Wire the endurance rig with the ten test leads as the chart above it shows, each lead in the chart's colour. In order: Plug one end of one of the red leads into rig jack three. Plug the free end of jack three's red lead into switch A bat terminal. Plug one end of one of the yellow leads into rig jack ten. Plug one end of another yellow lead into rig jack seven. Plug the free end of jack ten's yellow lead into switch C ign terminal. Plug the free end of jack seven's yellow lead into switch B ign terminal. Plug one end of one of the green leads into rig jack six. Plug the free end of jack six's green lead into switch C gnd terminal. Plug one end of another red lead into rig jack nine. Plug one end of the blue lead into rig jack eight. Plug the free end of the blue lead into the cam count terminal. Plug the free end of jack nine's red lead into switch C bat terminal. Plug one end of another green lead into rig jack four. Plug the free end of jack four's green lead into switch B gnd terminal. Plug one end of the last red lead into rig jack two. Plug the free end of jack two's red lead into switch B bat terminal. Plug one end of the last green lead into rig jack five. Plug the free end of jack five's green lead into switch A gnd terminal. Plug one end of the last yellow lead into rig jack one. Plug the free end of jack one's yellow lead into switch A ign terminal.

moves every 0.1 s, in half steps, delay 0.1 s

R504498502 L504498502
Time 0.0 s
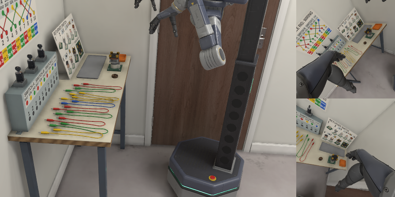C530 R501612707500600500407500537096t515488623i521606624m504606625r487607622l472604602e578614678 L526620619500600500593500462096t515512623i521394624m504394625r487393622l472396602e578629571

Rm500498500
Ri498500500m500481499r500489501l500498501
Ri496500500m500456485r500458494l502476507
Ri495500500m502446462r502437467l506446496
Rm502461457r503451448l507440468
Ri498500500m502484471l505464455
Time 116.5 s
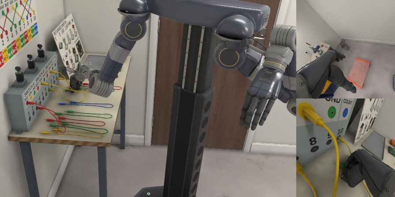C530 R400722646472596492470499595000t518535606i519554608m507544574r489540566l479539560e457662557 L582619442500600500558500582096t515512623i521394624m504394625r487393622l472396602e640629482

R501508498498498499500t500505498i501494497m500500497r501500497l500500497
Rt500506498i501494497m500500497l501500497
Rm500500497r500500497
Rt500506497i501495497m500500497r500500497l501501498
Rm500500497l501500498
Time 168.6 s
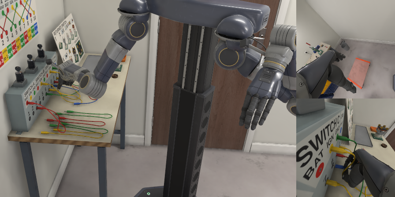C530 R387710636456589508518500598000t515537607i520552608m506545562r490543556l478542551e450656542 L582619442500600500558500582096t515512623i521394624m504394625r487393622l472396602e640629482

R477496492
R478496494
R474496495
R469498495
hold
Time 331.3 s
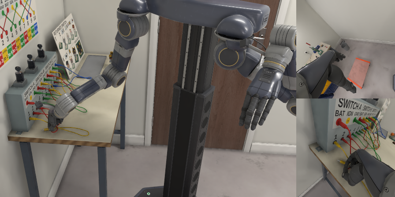C530 R399716544473596489463500593000t517541608i519551609m506544574r490540566l478539560e469664587 L581619442500600500558500582096t515512623i521394624m504394625r487393622l472396602e640629482

Rt501502498i501498498
Rt501506496i501494496m500500499l500500499
Rt502511492i502489492m500500497r500500497l501500497
Rt503516489i504485489
Rt503517489i504484489m500500497r500500497l501500497
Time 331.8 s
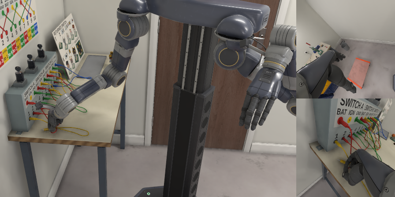C530 R399716544473596489463500593000t517542607i519551608m506544572r491540563l479539557e469663587 L581619442500600500558500582096t515512623i521394624m504394625r487393622l472396602e640629482

Rt503517489m500500497r500500497l501500498
Rm500500497l500500498
Rm500500497r499500497l500500498
Rm500500497r499500497l500500498
Rm500500497l500501498
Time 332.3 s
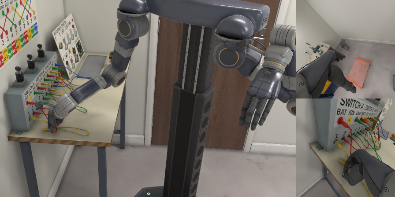C530 R399716544473596489463500593000t517542607i519551608m507544567r490540559l479539554e469663587 L581619442500600500558500582096t515512623i521394624m504394625r487393622l472396602e640629482

Rm500500497r500501498l500501498
Rm500500497
Rm500501498r500501499l500501499
Rm500501498r500501499l500501499
Rr500501499l500501499
Rr500501499
Rr500502499
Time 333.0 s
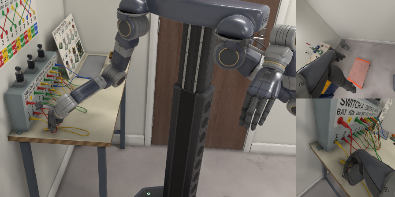C530 R399716544473596489463500593000t517542607i519551608m507545562r490543556l478542551e469663587 L581619442500600500558500582096t515512623i521394624m504394625r487393622l472396602e640629482

hold
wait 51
R507506503
R512512508t503513491i503488491m500500502r500499501l500500501
R508512517t502503496i501499496m500500504r500499502l501498503
R501508527499502502500t501493500i499509499m500500507r500498505l501497505
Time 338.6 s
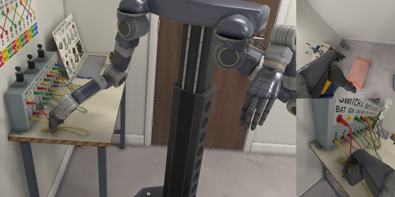C530 R400718545473596489463500593000t517542607i519551608m507545564r490543556l478542552e471664588 L581619442500600500558500582096t515512623i521394624m504394625r487393622l472396602e640629482

R493506530t500490500i498511500m500499509r500498508l500499504e501494516
R488506525500502500500i498511501l500500503
R491512520i499507501m500499504r500500504
R495518511r500500502l500500502
R498518505
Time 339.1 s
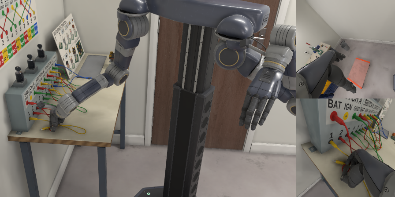C530 R398720551473596490464500593006t517533606i518563607m507543574r490540565l478540557e471663590 L581619442500600500558500582096t515512623i521394624m504394625r487393622l472396602e640629482

R501516503l500500502
Rt500501500i499501501
Rt501504498i500498500m500500498r500500498l501500499
Rt501506497i501495499m500500497r500500497l501501497
Rm500500497
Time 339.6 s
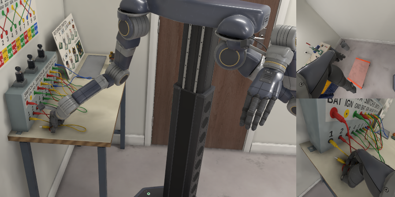C530 R398722551472596491464499593002t518535605i518562605m507543573r490540565l479540558e471663590 L582620442500600500558500582096t515512623i521394624m504394625r487393622l472396602e640629482

Rt500503499i500497500m500500497r500500497l501500498
Ri499498501m500500497r500500497l500500498
Rt500499501i499499501m500500497l500500498
Rt500498502i500500502m500500497r500500497l500500498
Ri500500502
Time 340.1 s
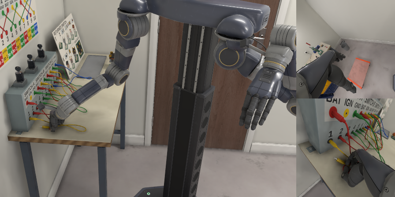C530 R398722552472596490464499593000t518539604i519559605m507543568r491540560l479540554e471663590 L582619442500600500558500582096t515512623i521394624m504394625r487393622l472396602e640629482

R502498495t500497501i500501502r499500499
R502484495t500494502i499504503m500500504r499500503l500500502
R501468498498502499500t499491502i498506502m499500506r500499504l500499503
R499452502498506499500t500492502i499506501m499500506r500499504
R493458510500510500500m500500504r500500502l500500502
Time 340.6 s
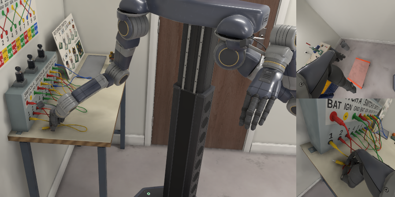C530 R398717551473596490465500594008t518531607i518564608m506543571r490539562l479539556e471663590 L581619442500600500558500582096t515512623i521394624m504394625r487393622l472396602e640629482

R485478519500510500500t500498499i500503500r500500502l500500502e484494501
R485508519500510500500i500501500e487496499
R493536510500510500500i500499500r500500502l500500502e494502489
R499544502500508500500i500499500r500501501
R500538500499504502500r500501501l501500501
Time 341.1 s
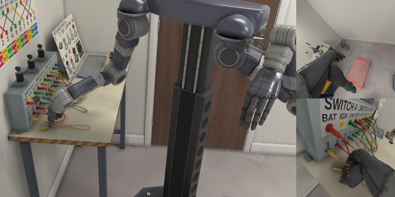C530 R395718554472596493474500597012t518528606i518566608m506543574r490539565l478539559e469663589 L581619442500600500558500582096t515512623i521394624m504394625r487393622l472396602e640629482

R501528503
R501520503498502499500
R501512503
Ri499501501
Rt499499502
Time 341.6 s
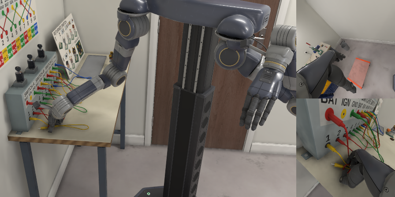C530 R395722554471596493476500597011t518528605i518566607m506543574r490540566l479539559e469663587 L582620442500600500558500582096t515512623i521394624m504394625r487393622l472396602e640629482

hold
Rt499498502
Rt499498502i499502500
hold
Rt499498502
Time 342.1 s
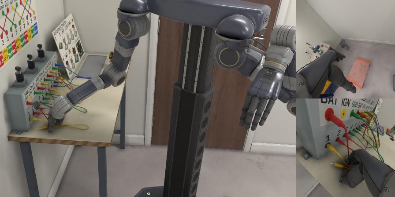C530 R395722554471595493476500597012t518528606i518566607m506543574r490540566l479539559e469663588 L582620442500600500558500582096t515512623i521394624m504394625r487393622l472396602e640629482

Ri499501501
hold
Rt499498503
hold
Rt499497503
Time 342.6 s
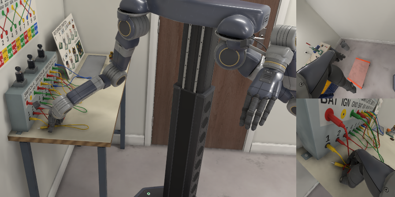C530 R395722554471595493476500597012t517528606i517566608m506543574r490540566l479539559e469663588 L582620442500600500558500582096t515512623i521394624m504394625r487393622l472396602e640629482

hold
hold
hold
R496502500501496498500
R488496497501488498500
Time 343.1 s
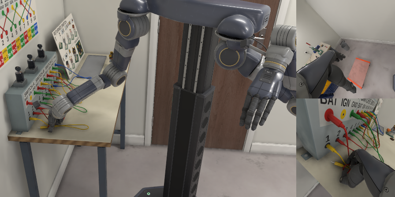C530 R395721554471596493476500597012t517528607i517566608m506543574r490540566l479539559e468663588 L582620442500600500558500582096t515512623i521394624m504394625r487393622l472396602e640629482

R481500493498480499500t499496501i499501500
R477506492497476501500
R485510495500482500500i499501500
R494512499500492500500t502498501
hold
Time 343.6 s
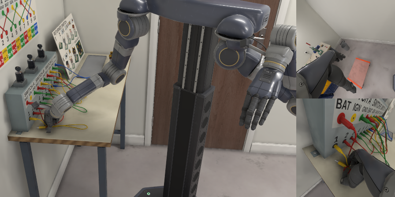C530 R391722552473596489461500592014t515526606i517567608m506543574r490540566l479539559e467662590 L582619442500600500558500582096t515512623i521394624m504394625r487393622l472396602e640629482

R497510501t502498501i499500499
Rt502502500i500497499m500500499r500500499
Rt502504500i501495498m500500497r500500497l500500497
Rt502505500i501494498
Rm500500497r500500497
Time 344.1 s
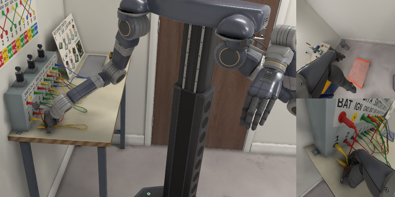C530 R391722552473596488460500592010t515528604i518563606m507543572r490540564l479539558e468662590 L582620442500600500558500582096t515512623i521394624m504394625r487393622l472396602e640629482

Ri500499500m500500497r500500497l501501498
Rt502502501i500500501m500500497l501501498
Rm500500497r500501498l500500498
Rt501499502i500500501m500501499l500500499
Rm500501501r500501500l500500501
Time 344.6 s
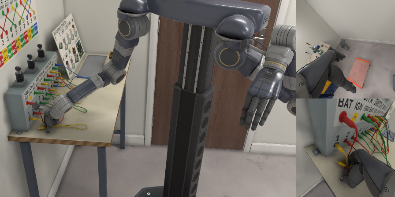C530 R391722552473596488460500592006t517532604i518561606m507543567r490540560l479540554e467662590 L582620442500600500558500582096t515512623i521394624m504394625r487393622l472396602e640629482

Rm500500502r500500502
Rm500500503l500499502
Rr500500502l500499502
Rt501500501m500500502
Rt501502500i500497499
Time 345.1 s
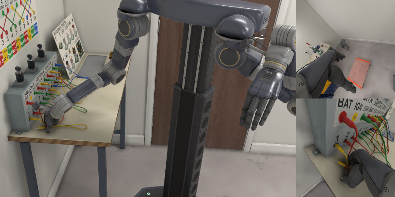C530 R391722552473596488460500592006t517531604i518562607m507544571r491541563l479539557e467662590 L582620442500600500558500582096t515512623i521394624m504394625r487393622l472396602e640629482

Rt501505499i501495498m500500497r499501498l500501498
Rr499500497l501501498
Rt500504500i500496499m500500497r500500497l501501498
Rt500504500m500500497r500501497l501501498
Ri500497500m500500497r500501497l500500498
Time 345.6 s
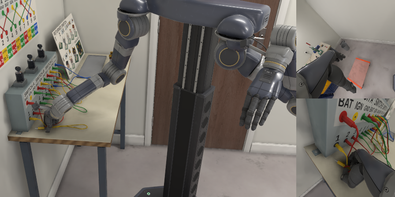C530 R391722552473596488460500592001t518535604i519557606m507544567r490541559l479541554e467662590 L582620442500600500558500582096t515512623i521394624m504394625r487393622l472396602e640629482

Rt500502501i500499501m500501498l500500498
Rt500502501i500498500l500500499
Rr500500501
Rm500500501l500500501
Rt500503501i500498500
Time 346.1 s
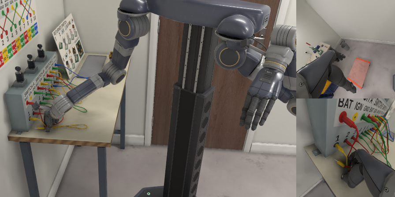C530 R391722552473596488460500592000t518536604i519556606m507545565r490542558l478541553e467662590 L582620442500600500558500582096t515512623i521394624m504394625r487393622l472396602e640629482

Rt500503500i500497499
Rt500504500i501496499r500501499l500500499
Rt500505499m500500499
R498504505t500506499i501495498
R498502505i501494497
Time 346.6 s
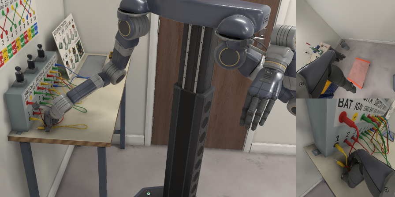C530 R391722552473596488460500592000t518536605i519556607m507545565r490543558l478541552e467662590 L582620442500600500558500582096t515512623i521394624m504394625r487393622l472396602e640629482

Rt501507498
Rt501508497i501493496
Rt501509497
Ri502492496l501501500
Rt501510496m500500499r500500499l501501499
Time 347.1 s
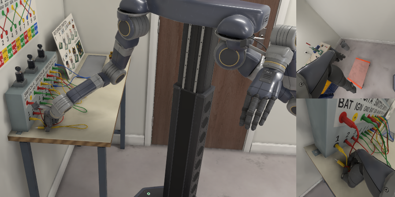C530 R391722552473596488460500592000t518537605i519555607m507544565r490543558l478541552e467662590 L582619442500600500558500582096t515512623i521394624m504394625r487393622l472396602e640629482

Ri501491495
Rr500500498l500500499
Rm500500499
hold
R498502504t499502500i500499499m500500502r500499502l500499501
